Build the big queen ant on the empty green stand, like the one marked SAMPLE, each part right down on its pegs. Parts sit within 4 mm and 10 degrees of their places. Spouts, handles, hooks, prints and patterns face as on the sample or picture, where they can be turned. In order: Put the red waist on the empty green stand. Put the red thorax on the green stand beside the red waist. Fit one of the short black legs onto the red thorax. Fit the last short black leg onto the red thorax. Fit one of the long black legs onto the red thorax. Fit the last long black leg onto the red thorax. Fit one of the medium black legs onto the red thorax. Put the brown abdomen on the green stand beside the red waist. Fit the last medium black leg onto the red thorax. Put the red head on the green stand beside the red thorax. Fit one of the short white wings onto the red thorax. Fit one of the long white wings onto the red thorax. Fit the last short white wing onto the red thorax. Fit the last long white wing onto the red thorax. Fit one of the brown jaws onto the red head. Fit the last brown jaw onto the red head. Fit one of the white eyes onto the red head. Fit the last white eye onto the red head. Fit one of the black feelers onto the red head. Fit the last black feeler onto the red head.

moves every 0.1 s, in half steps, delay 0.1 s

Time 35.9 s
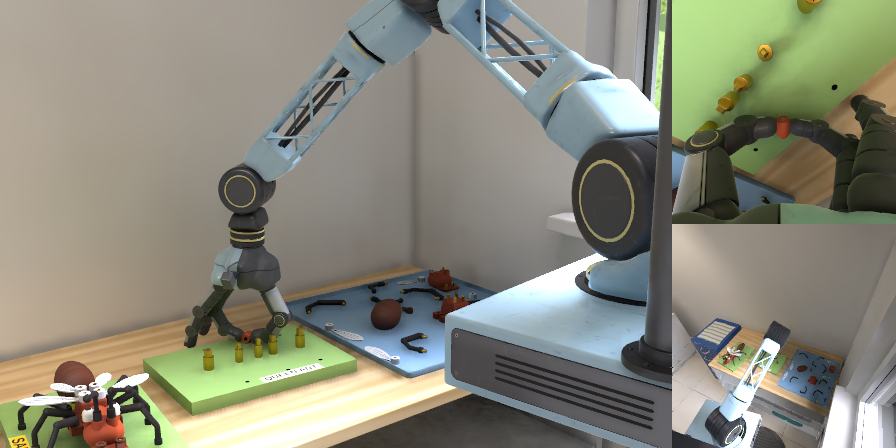C513 R459638614495600501404494527014t500479657i530595675m500516659r470601674e542488589

Rt500501500i500500501m500498500
Rt500499500i500500499m500501500
Ri500500499
Rt500499500m500501500
Rt500499500i500501500m500501500
Rt500496500i500502499m500504500r500502499
Rt500492501i500510496m500509500r500509495
Rt500491500i500519490m500510500r500513491
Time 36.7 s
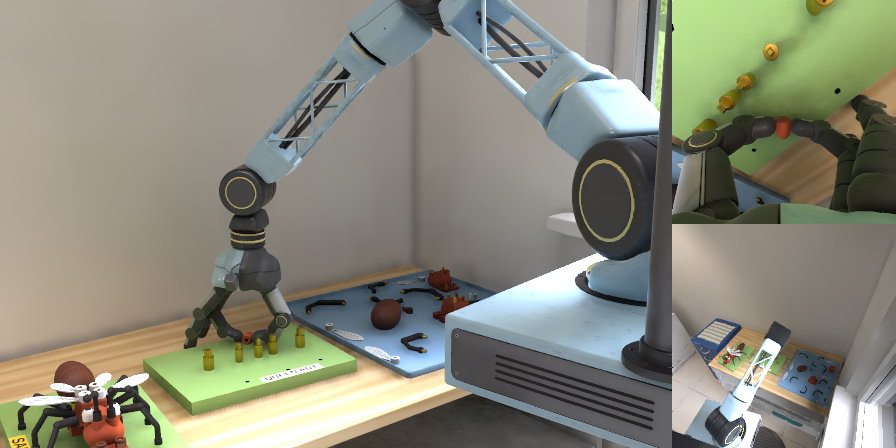C513 R459638614495600501403495525018t500477657i530596675m500519660r470601674e543489590

Rt500492501i500517490m500506500r500516489
Rt500494501i500516489
Ri500512491r500509493
Ri500509493r500505496
Ri500505496r500505496
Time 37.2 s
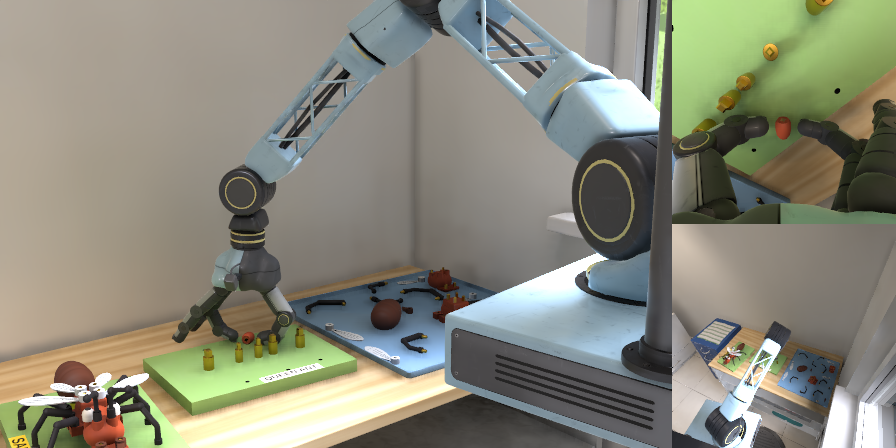C513 R459638614495600501403495525036t500469657i530619662m500527660r470618663e542489590

Rt500499501i500503497r500505496
Rt500500501r500505496
Ri500501499
R500500500498498501500t500502501m500499501r500502498
R501498502485494504500t500502500m500499500
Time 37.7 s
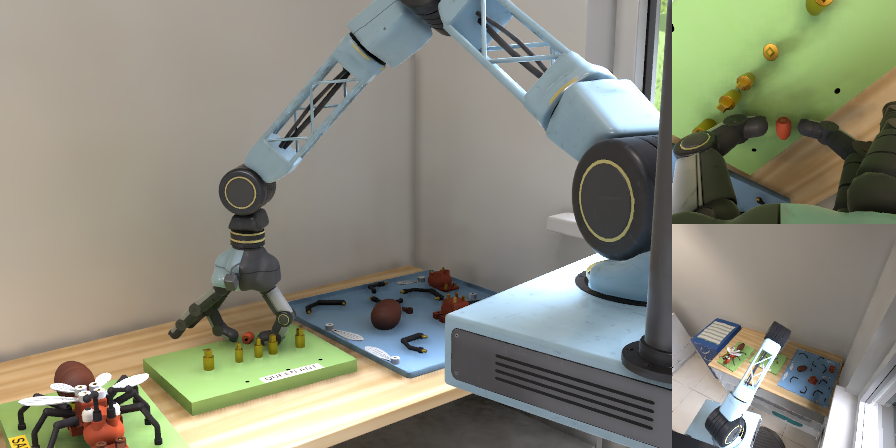C513 R459638614495600501403495525036t500468658i530624657m500527660r470623659e542489590

R502496503469490506500t500504499i500497503m500496499r500500499
R504496509457492510500t500505498i500493506m500493497r500496503
R502498509454496509500t500505498i500493506m500492497r500493506
R499498506453498510500t500501500i500502498m500502501r500506494
R498500504452500509500r500507494
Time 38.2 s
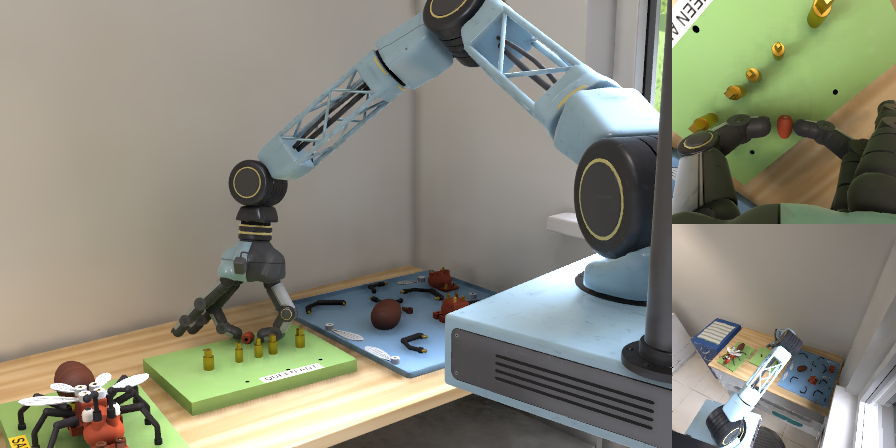C513 R459637615490597476402496521025t500473657i530619661m500521658r470615665e555503602

R501500504452502509500t500499501r500507494e537610542
R501500504454502509500m500502501r500505496
R501500504456502508500i500501499
R500500503462500506500
R501502502476500505500
